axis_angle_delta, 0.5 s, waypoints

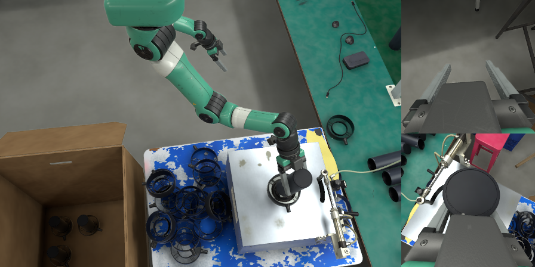R 444 -489 1056, 29 -50 -82, -86 -50 0, 61. L 238 200 799, 48 0 -88, 0 -100 0, 80. Base. Camera 131 -884 2257, 0 44 -90, 100 1 0

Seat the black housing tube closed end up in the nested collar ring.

right position: 0.0 0.2 -2.4; rotation: 0.10 -0.78 0.62 0.1; gripper: 5.1
left position: 0.0 0.0 0.0
base: 0.0 0.0 0.0
